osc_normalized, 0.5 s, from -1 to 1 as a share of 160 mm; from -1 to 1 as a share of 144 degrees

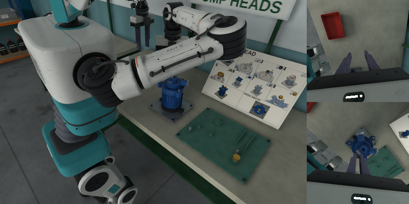R 407 -100 208, 0 -1 -100, 71 -70 1, 12. L 488 216 219, 0 0 -100, 99 12 0, 52. Base. Camera -101 -614 625, 49 61 -63, 78 -62 1

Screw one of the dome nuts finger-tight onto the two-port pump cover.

[-0.037, 0.330, -0.087, 0.001, 0.002, 0.035, 0.99, 0.000, 0.000, 0.000, 0.000, 0.000, 0.000, 0.19, 0.000, 0.000, 0.000]
